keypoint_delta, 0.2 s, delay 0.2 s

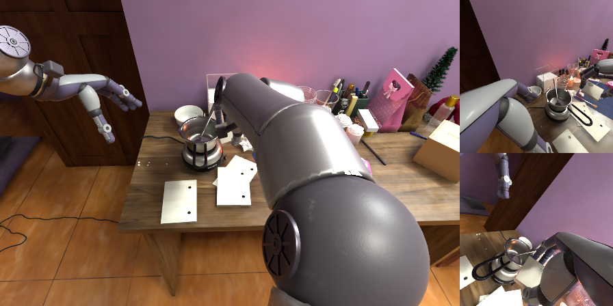R 3 429 506, -6 97 25, -42 -25 87, 56, tips 16 14 137, 26 88 138, 5 85 138, -11 28 71. L -243 379 480, 49 87 -8, -16 0 -99, 106, tips 17 12 136, 28 -115 137, 6 -116 138, -18 -116 134. Camera 634, 1 71 70, 100 -2 0

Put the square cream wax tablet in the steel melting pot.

R443507523511488570502479525t501512499i499494500m500494499r500500501 L476565591551465498542466499t500500500m500500500
